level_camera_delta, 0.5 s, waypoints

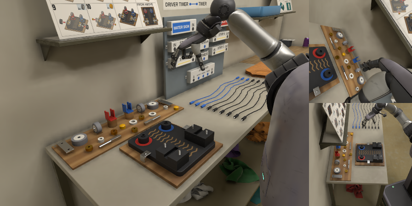R 104 176 688, 0 100 0, -92 0 39, 81, tips 13 -11 103, 20 89 104, 5 90 105, -9 33 56. Base. Camera 426, -2 40 92, 100 5 0

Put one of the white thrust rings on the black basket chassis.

R500557500t500500500m500500500r500500500 B500500500
